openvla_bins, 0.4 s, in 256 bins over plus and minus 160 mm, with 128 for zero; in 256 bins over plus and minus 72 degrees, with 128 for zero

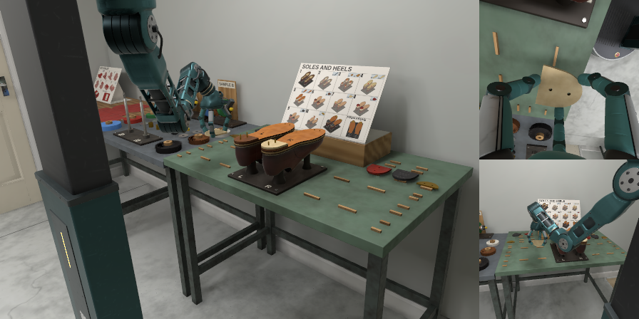R -99 -114 1451, 6 93 35, -90 20 -38, 70, tips 0 -42 152, 38 22 153, -38 22 153. Base. Camera 553, -6 -93 -35

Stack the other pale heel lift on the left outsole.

169 113 73 128 124 126 95 128 128 128 128 128 128 128 128 128 128 128 128
